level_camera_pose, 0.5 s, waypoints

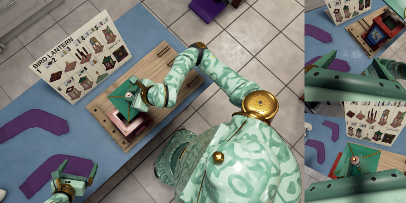R -92 781 202, -63 75 20, 30 0 95, 23. L -283 841 -67, 8 78 62, 99 -1 -12, 110. Base. Camera 1938, 0 98 22, 100 0 0
R477695301437575520530500595023 L429710233508578562599499488110 B500500500

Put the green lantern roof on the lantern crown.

R474699284436575520530500595000
